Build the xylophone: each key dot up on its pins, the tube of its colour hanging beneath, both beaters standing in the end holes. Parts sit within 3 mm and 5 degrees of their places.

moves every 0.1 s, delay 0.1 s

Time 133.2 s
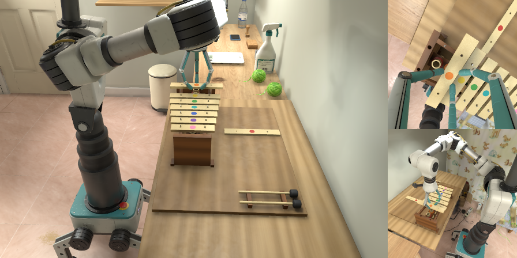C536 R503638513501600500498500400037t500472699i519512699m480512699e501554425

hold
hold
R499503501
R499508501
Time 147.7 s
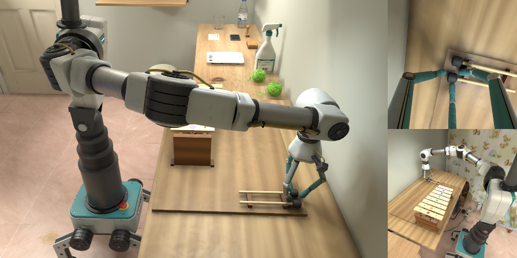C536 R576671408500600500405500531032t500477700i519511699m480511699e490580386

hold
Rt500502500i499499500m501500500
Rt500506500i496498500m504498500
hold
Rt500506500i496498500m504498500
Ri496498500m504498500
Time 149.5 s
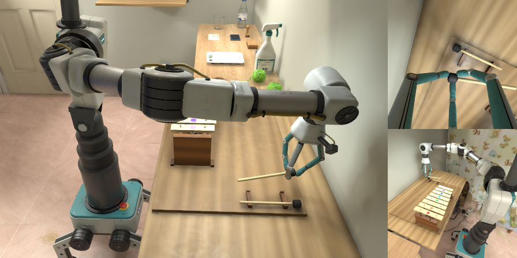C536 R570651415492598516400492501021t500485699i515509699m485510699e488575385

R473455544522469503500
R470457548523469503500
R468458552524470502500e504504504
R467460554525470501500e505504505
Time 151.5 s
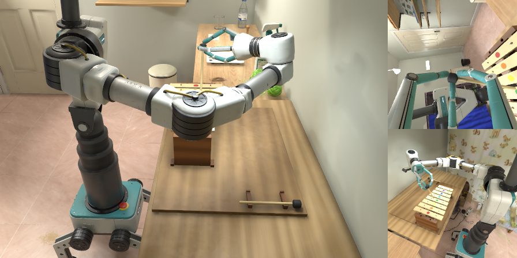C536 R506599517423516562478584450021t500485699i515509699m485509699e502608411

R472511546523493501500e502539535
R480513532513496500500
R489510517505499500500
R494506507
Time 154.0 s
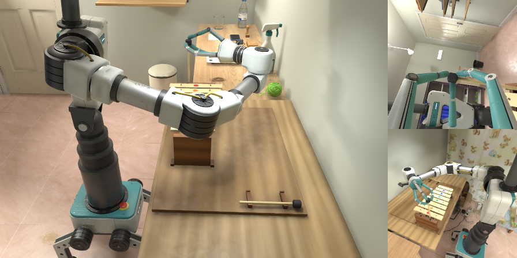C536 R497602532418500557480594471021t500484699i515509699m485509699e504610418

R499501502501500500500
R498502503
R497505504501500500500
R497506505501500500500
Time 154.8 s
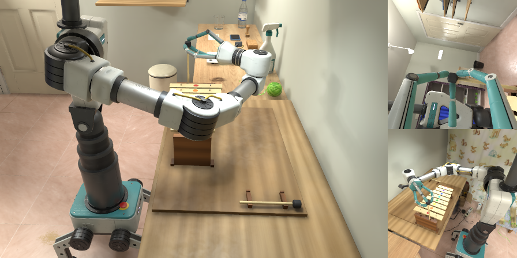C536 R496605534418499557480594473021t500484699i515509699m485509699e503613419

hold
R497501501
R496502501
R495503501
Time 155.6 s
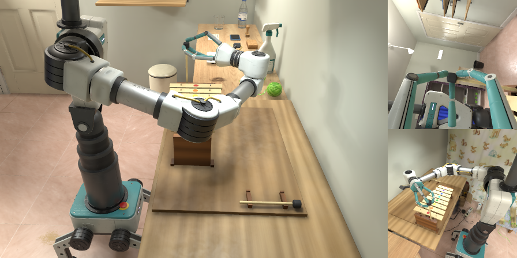C536 R495606534418498557479594473021t500482700i513508699m484507699e503614418

R500503501i489495495
hold
Rt500512496i491495496m514496495
hold
Ri492494497
R499500501
R499496501
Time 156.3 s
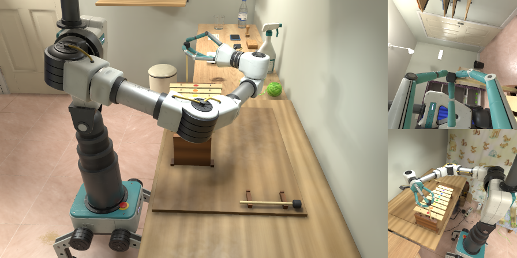C536 R495607534418498557479594473021t500481700i513508698m485506699e503614418

R499493501
R499490501i491492497m513496496
R499490501t500511497i490490496m512493496
Ri488491495m510491496
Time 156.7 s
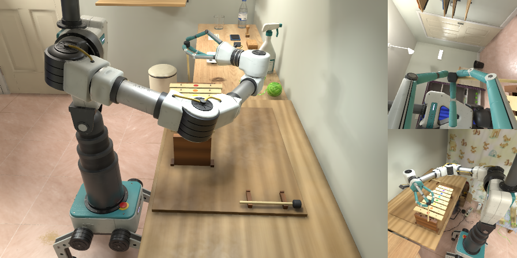C536 R495604534418499557480594473020t500483699i516508699m487510698e503613418

hold
hold
hold
R498498501i487492495m509491496
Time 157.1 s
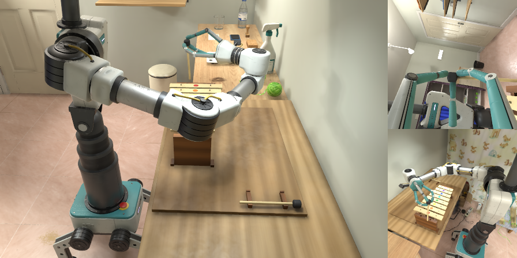C536 R495604534418499557480594473020t500483699i515508699m487509698e503613418

R499498501499500500500
R499498500
R499498500498500501500
hold
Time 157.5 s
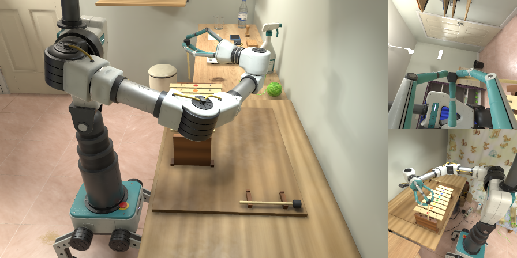C536 R495603533418499557479594472020t500483699i515508699m487508698e503612418

R499498501498500501500
Rm508491497
R500499501498500501500
R500499501e501495500
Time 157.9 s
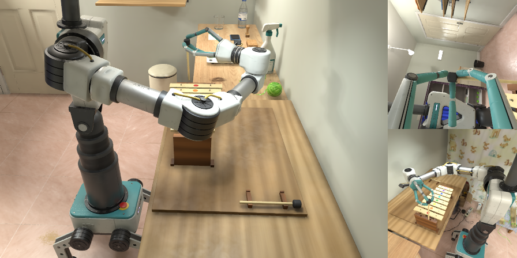C536 R495603533418499557478593470020t500483699i515508698m486508699e503612418

Re501495500
R500499501499500500500i489491496m510491496
R500499502498500501500
hold
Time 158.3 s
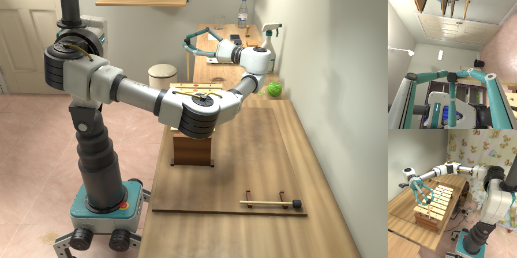C536 R495603533418499557477592469020t500483699i515508698m486508699e504610418

R499499502498500501500
R499499501
R499499501498500500500
R500499501
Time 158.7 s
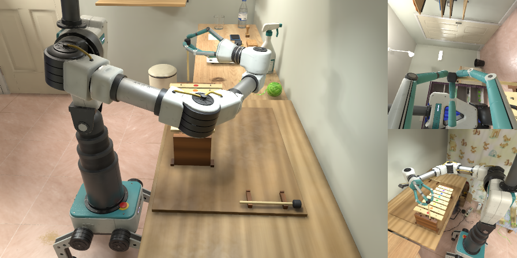C536 R496603533418500557477591467020t500483699i515508699m486508699e504610418

R500499502498500501500
hold
R499500502498500501500
hold
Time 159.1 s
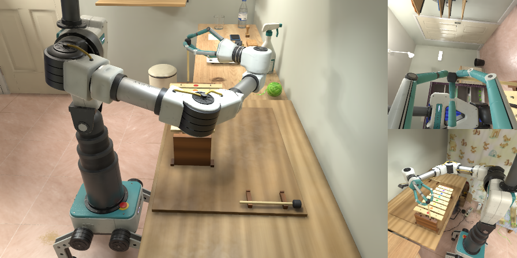C536 R496603534418500557476591465020t500483699i515508699m486508699e504609418

R500500501
R500500501499500501500
R500500502498500501500
Ri490491496m509491496
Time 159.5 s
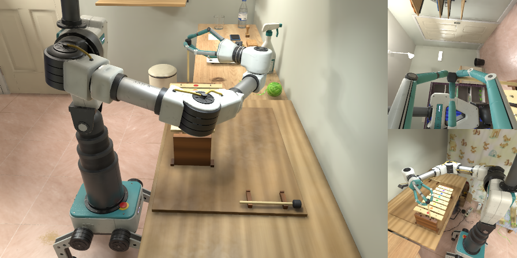C536 R496603534418500557475590464020t500483699i515508699m486508699e504609418

R499500501498500500500
R498502500
R497503499499500500500
R497503499
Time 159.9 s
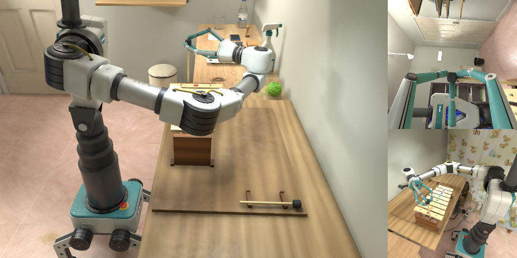C536 R496604534418501557475589462020t500483699i515508699m485507699e504609418

hold
hold
hold
R499498502
R500497502501500500500
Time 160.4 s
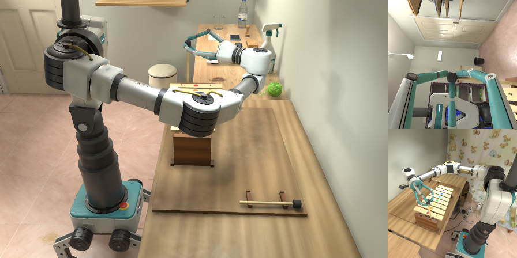C536 R496604533418501557475589462020t500483699i515508699m485507699e504609418

hold
R500498501501500500500
R499498501501500500500
R499498500502500500500
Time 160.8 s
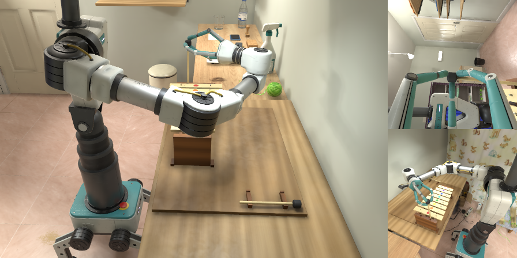C536 R496604533418500557475590463020t500483699i515508699m485507699e504609418

R499499500
R500500500502500500500
Ri490490496m508492496
R500501501502500500500
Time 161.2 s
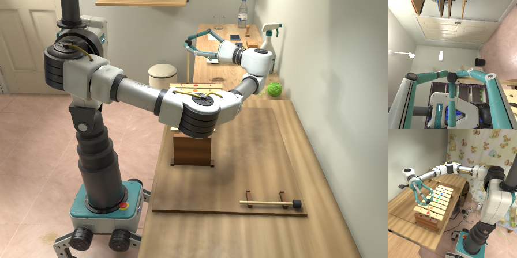C536 R496604533418499557474590465020t500483699i515508699m485507699e504610418

R498502502
R498504502
R498503502
R498502502
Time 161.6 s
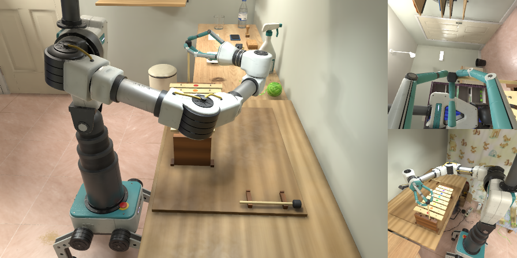C536 R496605533418498557474591467020t500483699i515508699m486507698e503612418

hold
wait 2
R498500501
R496501500
R495502501t501512496m507493497
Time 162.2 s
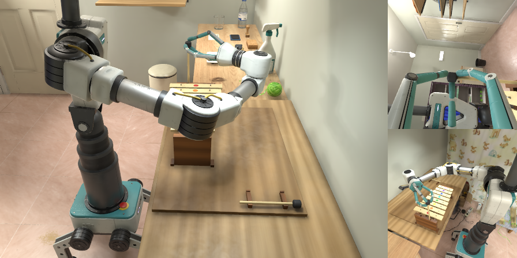C536 R496605533418498557474591467020t500483699i515508699m486507698e503612418

R495503501
R496504501
R498504501
R499503501
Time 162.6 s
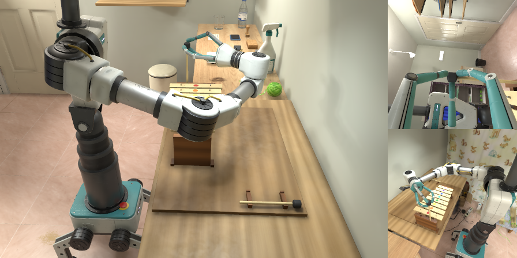C536 R495607533418498557474591467020t500483699i515508699m486507698e503613418

hold
hold
hold
R499509501i490491496m506494498
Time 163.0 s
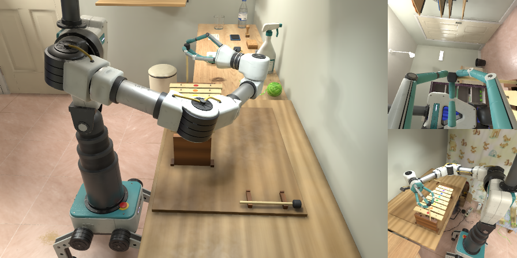C536 R495607533418498557474591467020t500483699i515508699m486507698e503613418

R500519502t501510497i492492497m504495499
R500527502t501509497i493493497m503495499
R500527502t501508498i494494498m502496499e498510503
R499519501t500505499i496496499m501498500e499506502
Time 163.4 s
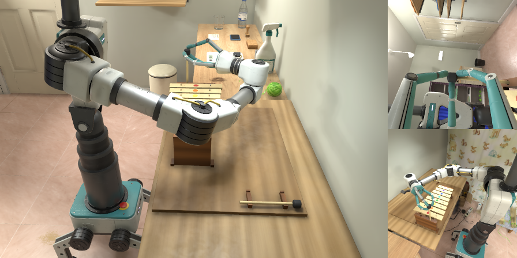C536 R495615534418498557474591467021t500483699i515508699m484507699e502617419

R499509501500500499500i497496499m502499500
hold
hold
R499500501t500505498i497497499m502500499
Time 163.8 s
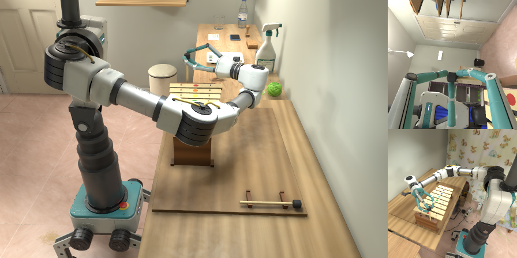C536 R495617534418498557475591467022t500482700i515508699m484507699e502617419

R499499501t500502500i499499500m501500500
Rt500499500i501500500m499500500
Rt500499500i501501500m499501500
Rt500498500i502501500m498501500
Rt500498500i502502500m497502500
Ri501501500
Ri501501500m499502500
Ri501501500m500502500
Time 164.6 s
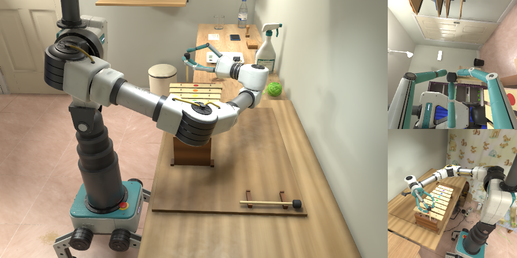C536 R495617534418498557475591467029t500478700i518510699m480509700e502617419

Rt500494499i506504500m496505500
hold
R503499497
R508499491t500499500
R511497484
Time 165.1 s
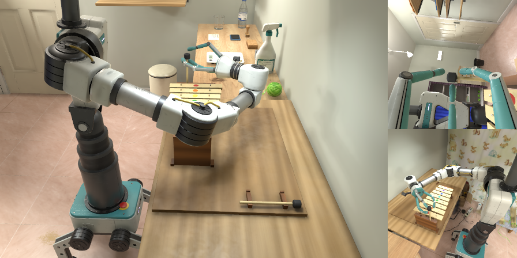C536 R496617533418498557475591467041t500472699i524513699m477514700e502617418

R511495479
R508487474
R505480470
R502475475
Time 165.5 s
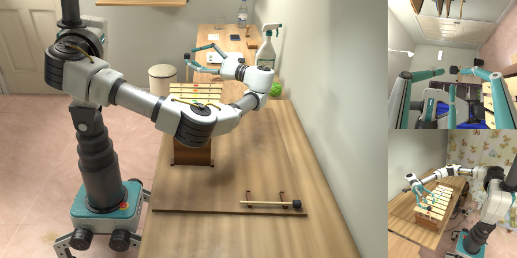C536 R500616527418498557475591467042t500473699i524514699m476514700e501616415

R501476484
R499482493e500491494
Re501494498
hold
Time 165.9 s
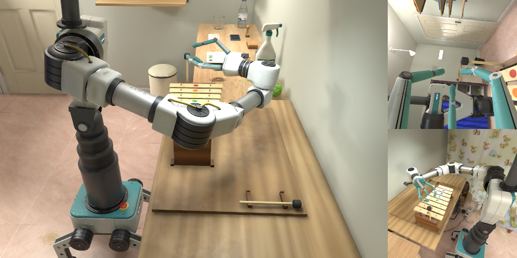C536 R501608519418498557475591467042t500473699i524514699m476514700e501612410

R499499501
hold
hold
R504501493499501500500t500504500i497498500m504498500
R510504482497503501500t500503499i496498499m505497499
